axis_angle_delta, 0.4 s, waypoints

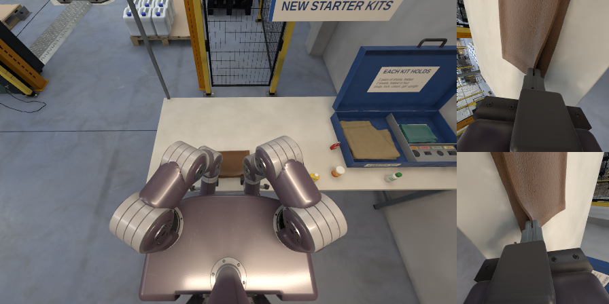R 388 -111 831, 70 0 -71, 71 0 70, 3. L 382 97 830, 71 0 -71, -71 0 -71, 3. Base. Head 0 62. Camera 7 0 1824, 47 0 -88, 0 -100 0

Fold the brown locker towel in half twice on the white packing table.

right position: 0.3 0.0 0.3; gripper: 1.5
left position: 0.3 0.0 0.4; rotation: 0.01 -1.00 0.00 0.4; gripper: 1.5
base: 0.0 0.0 0.0
